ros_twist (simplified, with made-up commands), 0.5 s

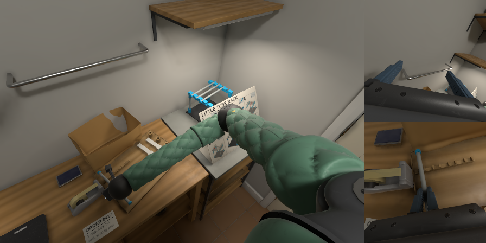R 575 143 31, 51 30 -81, 51 -86 0, 11. L 620 333 679, 91 -40 -7, -39 -92 6, 110. Base. Head -22 45. Camera 137 -24 811, 65 -27 -71, -37 -93 1

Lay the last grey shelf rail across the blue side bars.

right_twist: {linear: {x: -0.013, y: -0.102, z: 0.126}, angular: {x: 0.00, y: 0.01, z: -0.21}}
right_gripper: {position: 0.000}
left_twist: {linear: {x: 0.000, y: 0.000, z: 0.000}, angular: {x: 0.00, y: 0.00, z: 0.00}}
left_gripper: {position: 0.110}
cmd_vel: {linear: {x: 0.000, y: 0.000}, angular: {z: 0.000}}
head: {pan: 0.00, tilt: 0.00}
